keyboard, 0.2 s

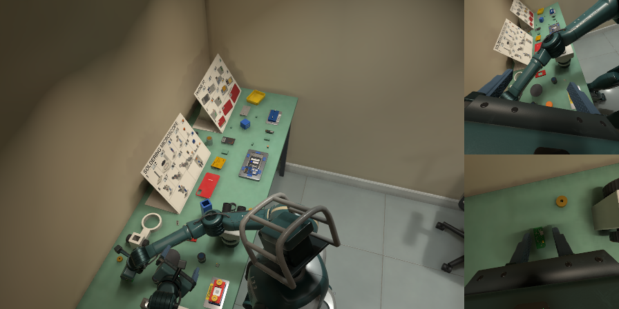R -476 1405 627, -49 87 12, 25 1 97, 43. L -192 1079 516, 10 52 85, 76 51 -41, 110. Base. Camera 1451, -2 74 67, 100 3 0

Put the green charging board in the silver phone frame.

R> a3 f12 s4 i1 e1 j1
